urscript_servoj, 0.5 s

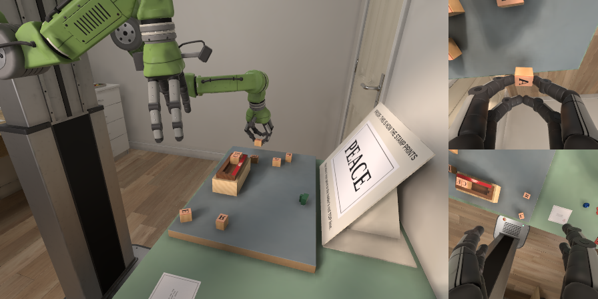R joints -11 -55 94 80 120 155 -162, 369 -119 1063, 4 9 -99, 33 -94 -7, 126, tips 18 -74 147, 18 74 147, -18 74 147, -18 -74 147. L joints 19 -9 33 69 13 -101 5, 459 408 842, 5 35 -94, -99 14 0, 25, tips 18 21 146, 18 -20 146, -18 -7 142, -18 6 142. Torso joints 815. Base. Camera 620 -553 1212, -29 87 -40, 95 31 -1
servoj([-0.1926, -0.9586, 1.6413, 1.3952, 2.0857, 2.7007, -2.8247]) # right
rq_move(0) # right
set_thumb([0.018, -0.074, 0.147]) # right
set_index([0.018, 0.074, 0.147]) # right
set_middle([-0.018, 0.074, 0.147]) # right
set_ring([-0.018, -0.074, 0.147]) # right
servoj([0.3238, -0.1490, 0.5797, 1.1970, 0.2254, -1.7622, 0.0881]) # left
rq_move(205) # left
set_thumb([0.018, 0.021, 0.146]) # left
set_index([0.018, -0.020, 0.146]) # left
set_middle([-0.018, -0.007, 0.142]) # left
set_ring([-0.018, 0.006, 0.142]) # left
set_torso([0.815])
set_base([0.000, 0.000, 0.0000])

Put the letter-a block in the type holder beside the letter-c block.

servoj([-0.1926, -0.9547, 1.6399, 1.3925, 2.0866, 2.6996, -2.8239]) # right
servoj([0.2783, -0.3838, 0.6334, 1.5028, 0.3555, -1.7280, -0.5270]) # left
rq_move(233) # left
set_thumb([0.018, 0.017, 0.146]) # left
set_index([0.018, -0.014, 0.145]) # left
set_middle([-0.018, -0.015, 0.145]) # left
set_ring([-0.018, 0.015, 0.145]) # left
set_base([0.000, 0.000, 0.0001])
